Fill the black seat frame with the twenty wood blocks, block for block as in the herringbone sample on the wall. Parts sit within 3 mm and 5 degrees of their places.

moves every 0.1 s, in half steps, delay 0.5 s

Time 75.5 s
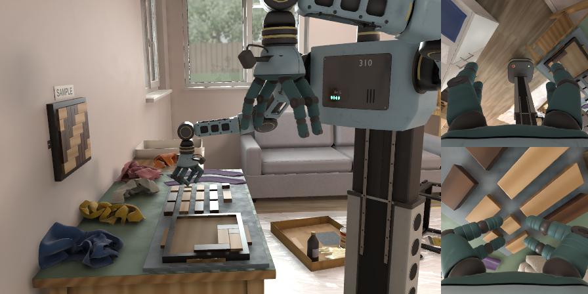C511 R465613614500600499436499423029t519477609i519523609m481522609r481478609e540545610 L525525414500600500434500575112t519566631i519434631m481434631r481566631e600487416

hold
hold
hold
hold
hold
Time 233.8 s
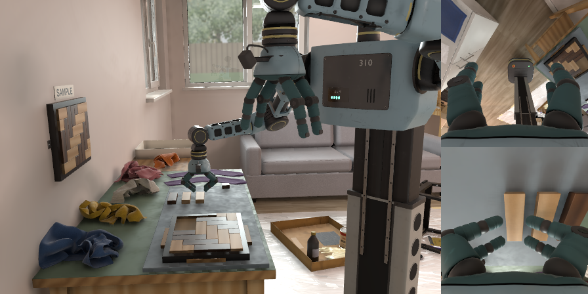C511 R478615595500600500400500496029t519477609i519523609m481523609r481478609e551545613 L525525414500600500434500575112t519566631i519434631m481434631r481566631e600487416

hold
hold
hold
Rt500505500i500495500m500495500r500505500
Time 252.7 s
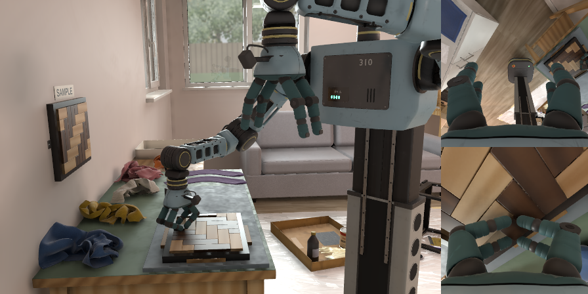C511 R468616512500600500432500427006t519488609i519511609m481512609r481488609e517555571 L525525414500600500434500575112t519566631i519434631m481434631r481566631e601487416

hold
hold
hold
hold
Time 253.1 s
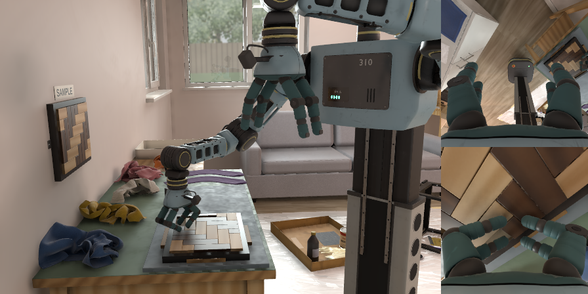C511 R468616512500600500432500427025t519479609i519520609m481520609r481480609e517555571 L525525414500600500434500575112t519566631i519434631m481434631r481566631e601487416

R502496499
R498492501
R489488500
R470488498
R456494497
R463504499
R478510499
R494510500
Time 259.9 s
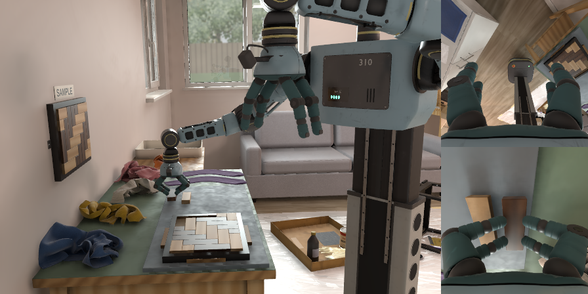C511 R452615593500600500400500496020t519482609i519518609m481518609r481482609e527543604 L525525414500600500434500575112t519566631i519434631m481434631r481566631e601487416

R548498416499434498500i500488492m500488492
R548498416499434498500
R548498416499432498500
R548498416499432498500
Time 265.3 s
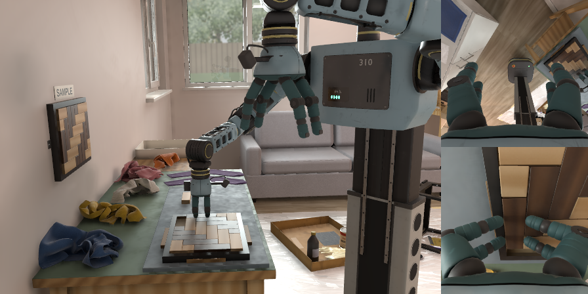C511 R483616537500600500504500400028t519478609i519522609m481522609r481478609e524545600 L525525414500600500434500575112t519566631i519434631m481434631r481566631e600487416

hold
R501490502502502499500
R499476509502506499500
R493466526501522502500
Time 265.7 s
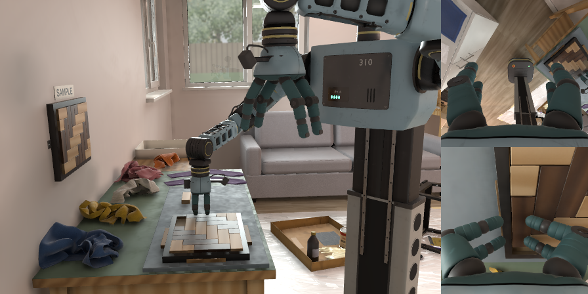C511 R483615540500600499504499400028t519478609i519522609m481522609r481478609e525543602 L525525414500600500434500575112t519566631i519434631m481434631r481566631e600487416

R486466550501542502500
R478474579501566502500e528482536
R471482600500584500500e541490536
R466490615500596500500
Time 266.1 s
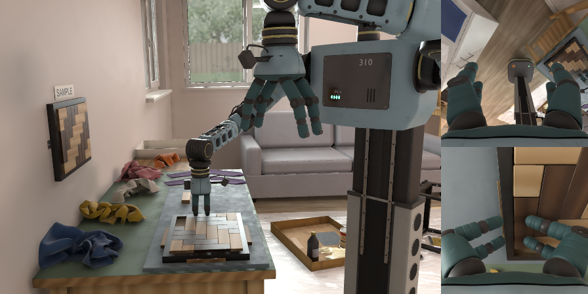C511 R483616541500600500503500400028t519478609i519522609m481522609r481478609e525543602 L525525414500600500434500575112t519566631i519434631m481434631r481566631e600487416

R464494622500602500500
R463498626502606499500
R463498626503606501500
R463502626503606501500
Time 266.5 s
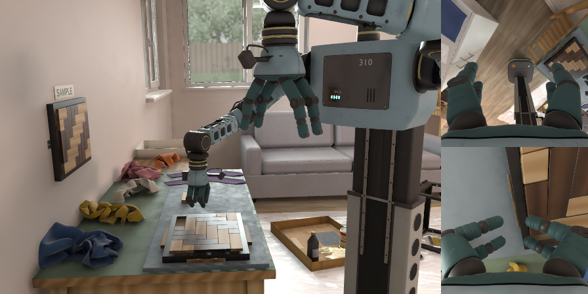C511 R480611549500600500479500402028t519478609i519522609m481522609r481478609e526540607 L525525414500600500434500575112t519566631i519434631m481434631r481566631e600487416

R465504624503604501500
R469510612503594501500
R475516594503580501500
R482516566503556501500
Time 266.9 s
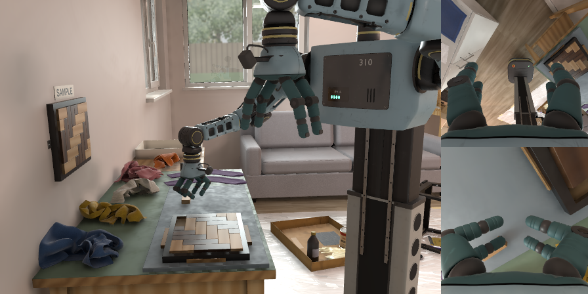C511 R473610568500600499430500428028t519478609i519522609m481522609r481478609e535540611 L525525414500600500434500575112t519566631i519434631m481434631r481566631e600487416

R490514542503536501500
hold
hold
hold
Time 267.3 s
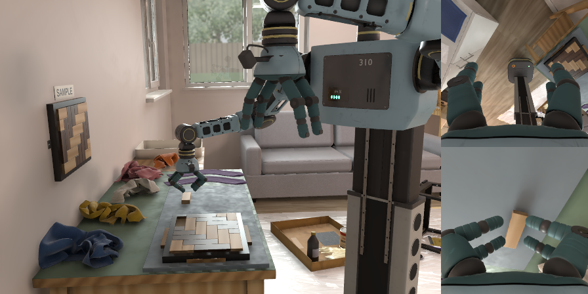C511 R467612589500600500402500481028t519478609i519522609m481522609r481478609e539543611 L525525414500600500434500575112t519566631i519434631m481434631r481566631e600487416

R503498501500500500500
hold
hold
hold
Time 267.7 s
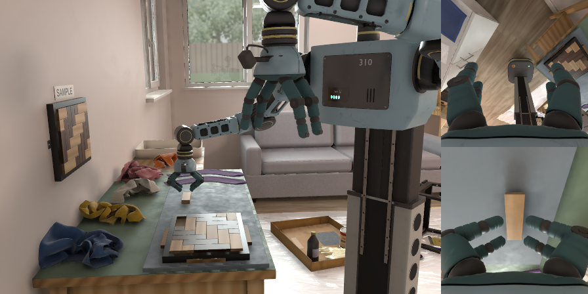C511 R465613594500600500400500497028t519478609i519522609m481522609r481478609e539544610 L525525414500600500434500575112t519566631i519434631m481434631r481566631e600487416

R504508499
R504520499
R504530499
R504534499
R502528499
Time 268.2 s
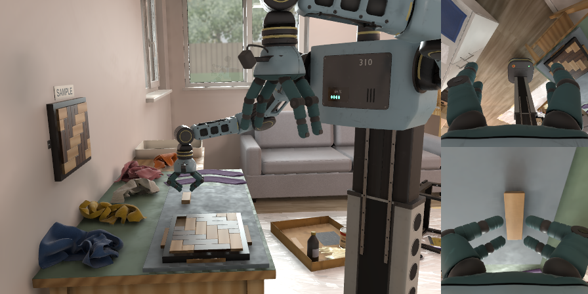C511 R465613595500600500400500497028t519478609i519522609m481522609r481478609e539544610 L525525414500600500434500575112t519566631i519434631m481434631r481566631e600487416

R502518499
hold
R502502499
hold
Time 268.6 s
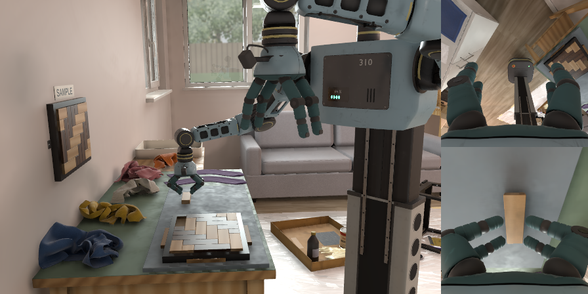C511 R465618594500600500400500497028t519478609i519522609m481522609r481478609e539545609 L525525414500600500434500575112t519566631i519434631m481434631r481566631e600487416

hold
hold
Rt500505500i500495500m500495500r500505500
hold
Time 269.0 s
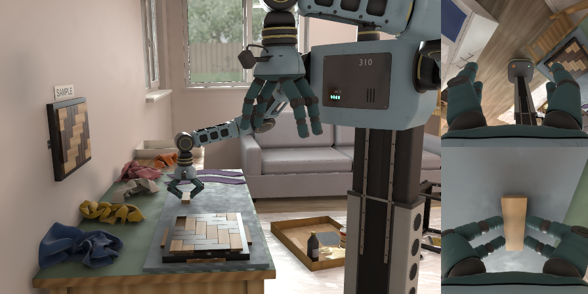C511 R465620594500600500400500497028t519478609i519522609m481522609r481478609e538546608 L525525414500600500434500575112t519566631i519434631m481434631r481566631e600487416

Rt500505500r500505500
Rt500501499i500498499m500498499r500502499
Rt500501498i500497497m500497497r500503497
Rm500497498
Rt500503499i500496498m500496498r500504498
Rm500495499
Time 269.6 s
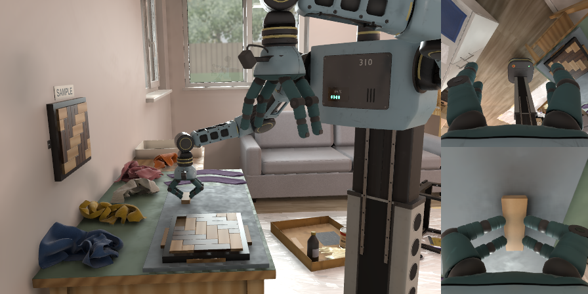C511 R465620594500600500400500497022t519482609i519519609m481519609r481481609e538546608 L526525414500600500434500575112t519566631i519434631m481434631r481566631e600487416

R504498500i500495498m500495498r500506498
Rt500504498m500494497
R504496500i500493497m500493497r500507497
Rt500505497m500492496r500507496
R502494499i500492496r500508495
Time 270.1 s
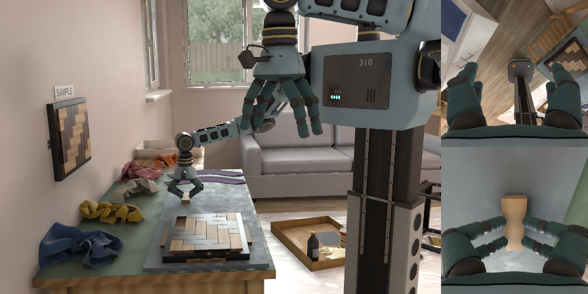C511 R465620594500600500400500497020t519482608i519518608m481518609r481482608e538546608 L526525414500600500434500575112t519566631i519434631m481434631r481566631e600487416

R502492499i500491495m500491494r500509495
R502486499
R502480499t500506496i500490494m500489493r500510494
R504470499
R502462495t500507496i500489493m500488492r500511493
R504456482
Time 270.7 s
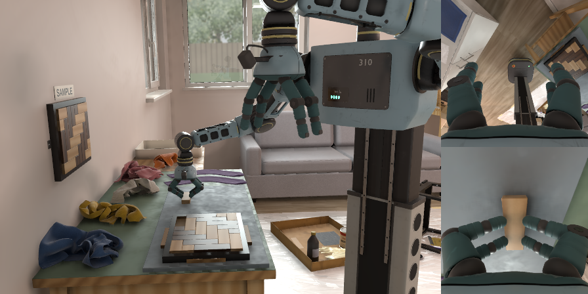C511 R465620594500600500400500497020t519482608i519518609m481518609r481482609e539546609 L525525414500600500434500575112t519566631i519434631m481434631r481566631e600487416

R503456461
R505464432
R503474405
R503486386
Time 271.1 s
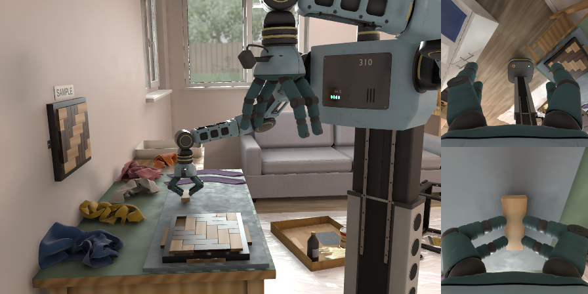C511 R465616594500600500400500497020t519482608i519518609m481518609r481482609e539545610 L525525414500600500434500575112t519566631i519434631m481434631r481566631e600487416

R503492375
R504494373
R506496372
R504496373
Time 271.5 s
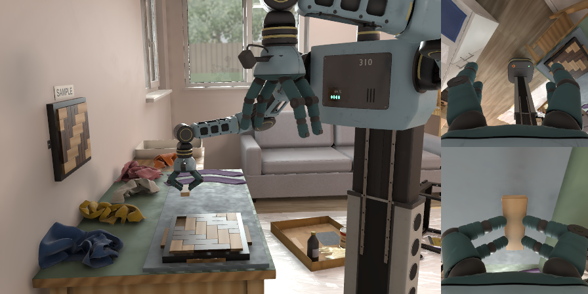C511 R466611589500600501400500497020t519482608i519518609m481518609r481482609e539545610 L525525414500600500434500575112t519566631i519434631m481434631r481566631e600487416

R504498373
R504498373
R504498373
R505500381
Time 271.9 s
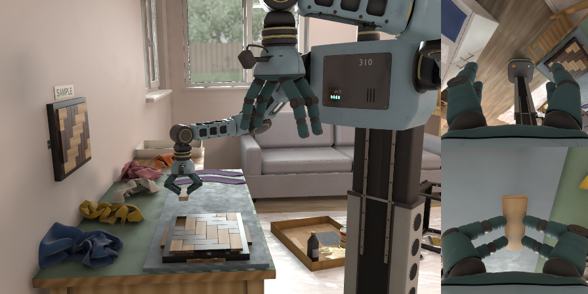C511 R466609568500600501400500497020t519482608i519518609m481518609r481482609e532548603 L525525414500600500434500575112t519566631i519434631m481434631r481566631e600487416

R504508396
R504512419
R504510447498500501500
R504506471
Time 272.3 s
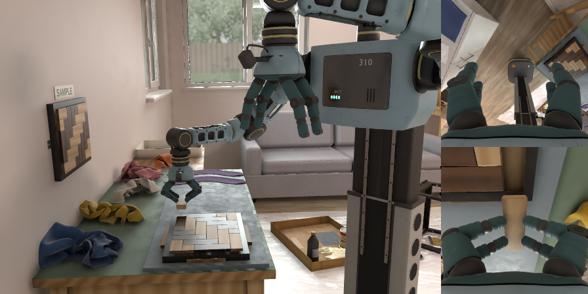C511 R466609547500600501400500497020t519482608i519518609m481518609r481482609e526552593 L525525414500600500434500575112t519566631i519434631m481434631r481566631e600487416

hold
R503500497498500501500
hold
hold
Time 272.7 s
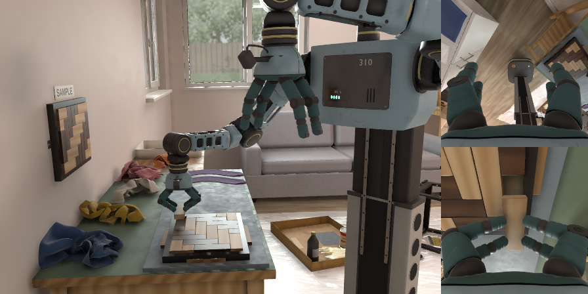C511 R466611531500600501400500497020t519482608i519518609m481518609r481482609e522555583 L525525414500600500434500575112t519566631i519434631m481434631r481566631e601487416

hold
hold
hold
R503500501
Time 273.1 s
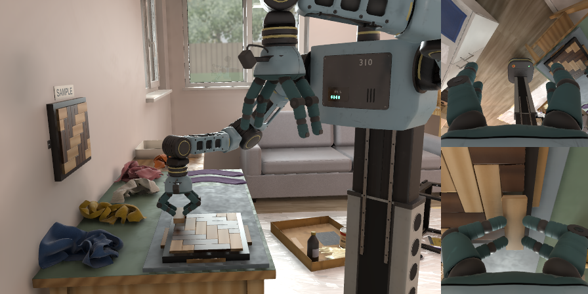C511 R466611529500600500400500497020t519482608i519518609m481518609r481482609e522556582 L525525414500600500434500575112t519566631i519434631m481434631r481566631e601487416

R504504500
R504508500
R504512500
R504512499
R506510498
R507510495
R508512497
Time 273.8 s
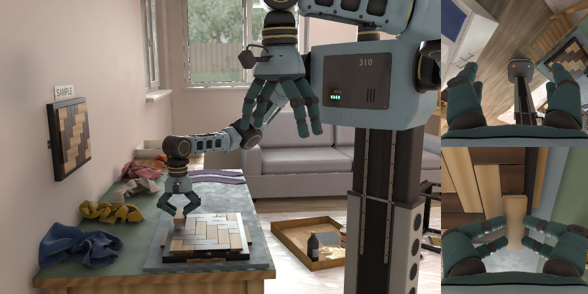C511 R466612529500600500400500497020t519482608i519518609m481518609r481482609e523556582 L525525414500600500434500575112t519566631i519434631m481434631r481566631e601487416

R506512498
R504510500
R503506501
hold
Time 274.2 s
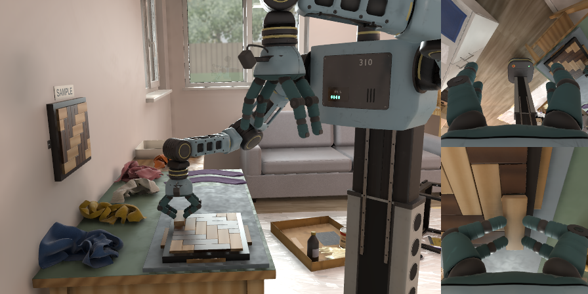C511 R467614529500600500400500497020t519482608i519518609m481518609r481482609e523556581 L525525414500600500434500575112t519566631i519434631m481434631r481566631e601487416

hold
R502498499
hold
hold
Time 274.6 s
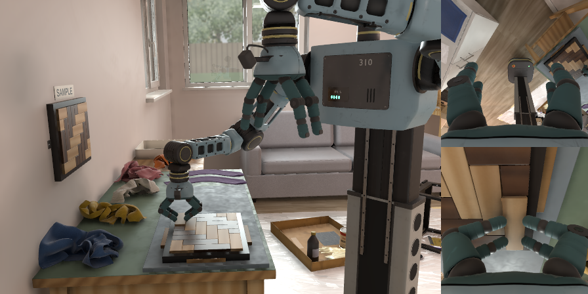C511 R467616528500600500400500497020t519482608i519518609m481518609r481482609e523557581 L525525414500600500434500575112t519566631i519434631m481434631r481566631e601487416

Rt500504498i500493496m500493495r500506497
Rt500501500i500499500m500499500r500501500
Rt500498500i500502500m500502500r500498500
Rt500496500i500504500m500504500r500496500
hold
Rr500497500
hold
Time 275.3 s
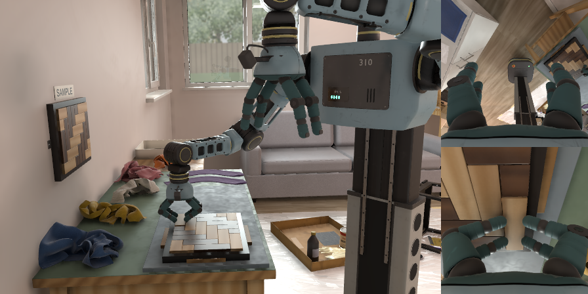C511 R467617528500600500400500497020t519482608i519518609m481518609r481482609e523557581 L525525414500600500434500575112t519566631i519434631m481434631r481566631e601487416

Rt500499500m500501500r500499500
hold
hold
R503494501
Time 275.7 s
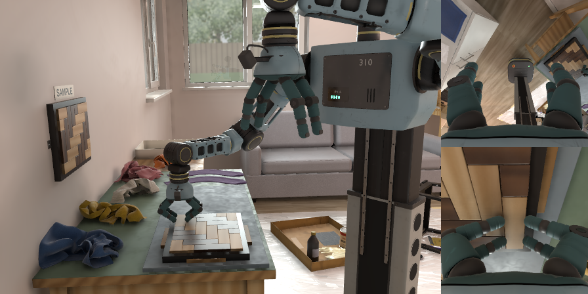C511 R467616528500600500400500497026t519479609i519521609m481521609r481479609e523557581 L525525414500600500434500575112t519566631i519434631m481434631r481566631e601487416

R500490500
R492488501
R480490499
R476498498
R482506498
R491510499
R500508500
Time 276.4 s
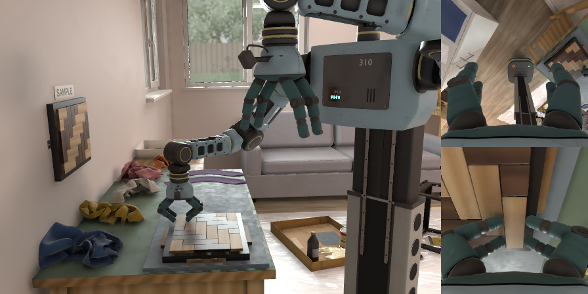C511 R467616528500600500400500497029t519478609i519522609m481523609r481478609e523557581 L525525414500600500434500575112t519566631i519434631m481434631r481566631e601487416

R503498501
R503484501
R502470499
R502456499
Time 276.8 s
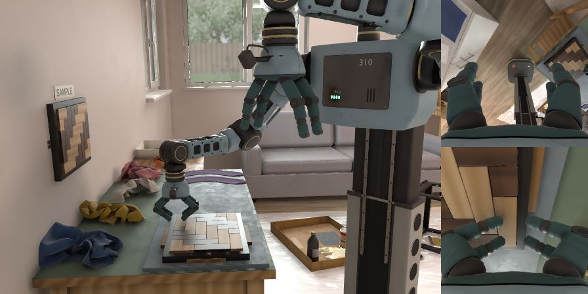C511 R463616528500600500400500497029t519478609i519522609m481523609r481478609e521556578 L525525414500600500434500575112t519566631i519434631m481434631r481566631e601487416

R502456499
R503468501
hold
hold
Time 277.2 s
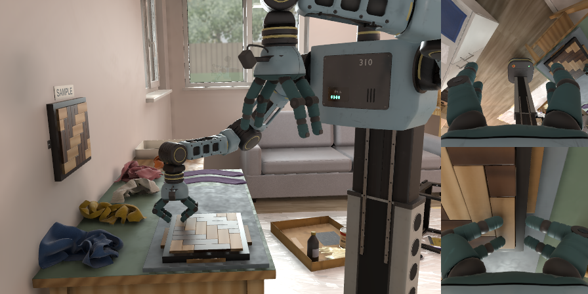C511 R463615528500600500400500497029t519478609i519522609m481523609r481478609e521556579 L526525414500600500434500575112t519566631i519434631m481434631r481566631e601487416

hold
hold
R515494501500490500500t500492506i500509506m500508506r500491506
R528490500500478500500t500482517i500521520m500521520r500479520
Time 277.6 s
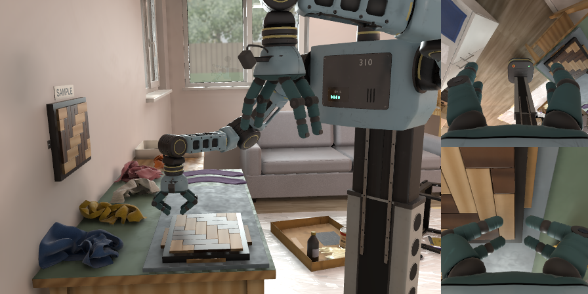C511 R463610528500600500400500497029t519478609i519522609m481523609r481478609e520555580 L525525414500600500434500575112t519566631i519434631m481434631r481566631e601487416

R548482504500462500500t500469521i500531521m500531521r500469521
R564476506500448500500t500464515i500532516m500533516r500467516
R577472508500436500500m500522506r500478507
R588468506500428500500i500516501m500515501r500484501
R594468506501424497500
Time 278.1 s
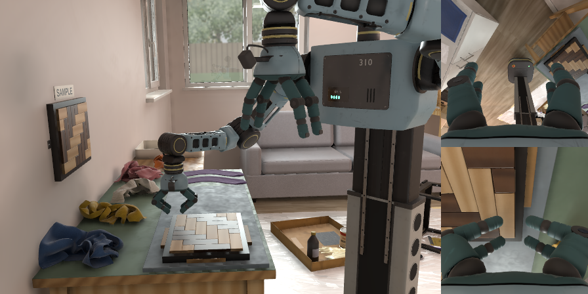C511 R464609528500600500400500494036t519474612i519526612m481526612r481474612e521555581 L525525414500600500434500575112t519566631i519434631m481434631r481566631e601487416

R594466506501422497500r500496499
R595468508501422497500
R595468508501422497500
R596468507501422497500
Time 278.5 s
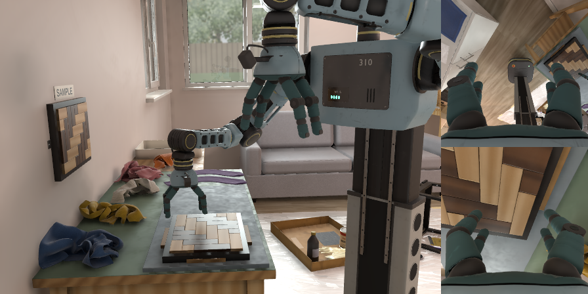C511 R472606529499600500404499471105t518437631i519558631m481558632r481442632e523554587 L525525414500600500434500575112t519566631i519434631m481434631r481566631e601487416

R596466507501422497500
R595466508501422497500
R595466508501422497500
R595468508501422497500
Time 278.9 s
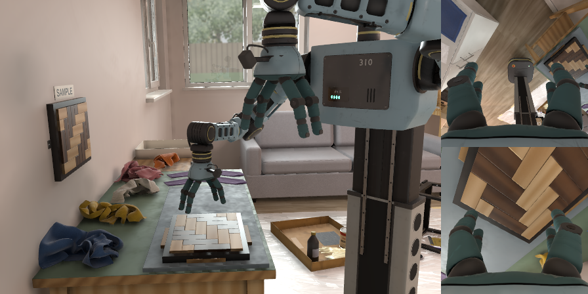C511 R488600530499600500428499430112t518434631i519566631m481566631r481434631e526548598 L525525414500600500434500575112t519566631i519434631m481434631r481566631e600487416

R596468507501420497500
R583472506501430497500
R557480505501452497500
hold
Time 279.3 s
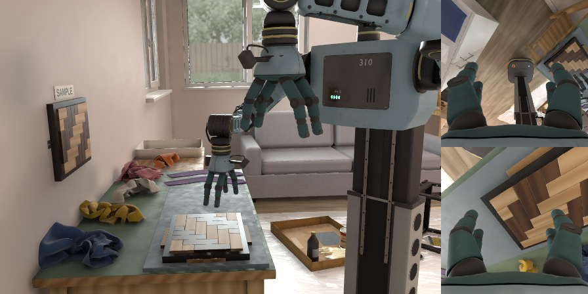C511 R501596531499600500459500409112t518434631i519567631m481566631r481434631e526543603 L525525414500600500434500575112t519566631i519434631m481434631r481566631e600487416

R511496500499492498500
hold
hold
hold
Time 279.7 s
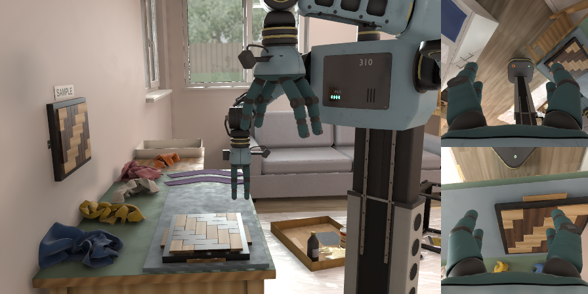C511 R517590532499600500505500400112t518434631i519567631m481566631r481434631e524535608 L526525414500600500434500575112t519566631i519434631m481434631r481566631e600487416

hold
hold
R503500501
hold
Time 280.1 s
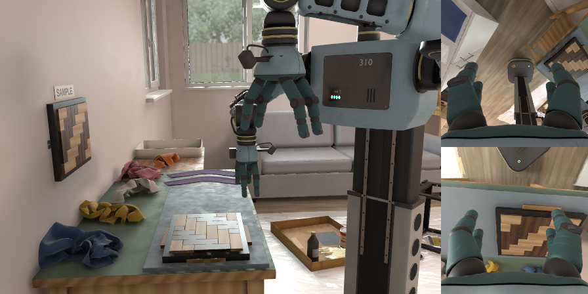C511 R519589532500600500511500401112t518434631i519567631m481566631r481434631e523535608 L525525414500600500434500575112t519566631i519434631m481434631r481566631e600487416

hold
hold
hold
hold
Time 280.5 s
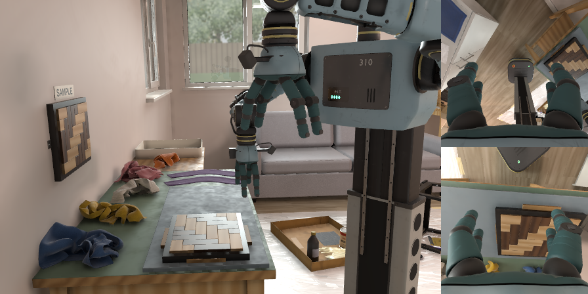C511 R519589532500600500511500401112t518434631i519567631m481566631r481434631e524535608 L526525414500600500434500575112t519566631i519434631m481434631r481566631e600487416

hold
hold
hold
hold
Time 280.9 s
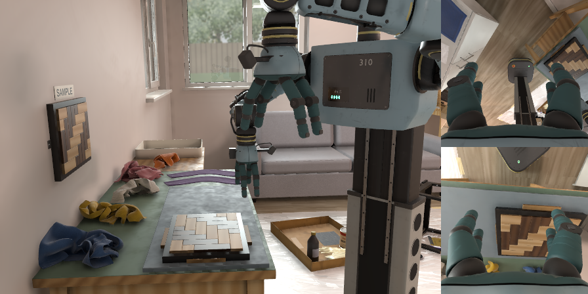C511 R519590532500600500511500401112t518434631i519567631m481566631r481434631e524535608 L525525414500600500434500575112t519566631i519434631m481434631r481566631e600487416

done
